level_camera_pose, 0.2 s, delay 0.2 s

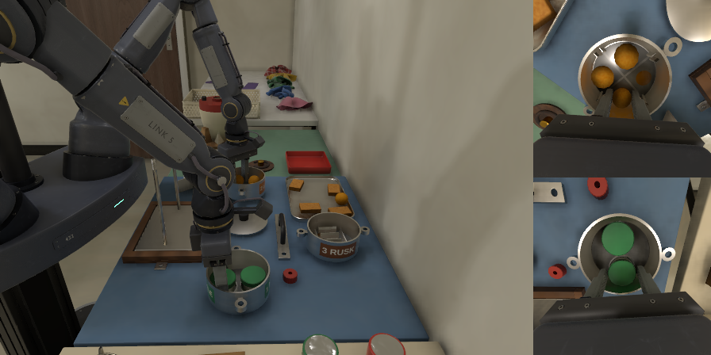R -79 458 489, 5 100 0, 12 0 -99, 54. L -79 470 917, 1 100 0, -75 1 -66, 33. Base. Camera 502, 1 45 89, 100 -1 0
R480614372505600500512500401054 L480617479501600500425501434033 B500500500

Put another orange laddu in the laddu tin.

L480617479501600500425501434040
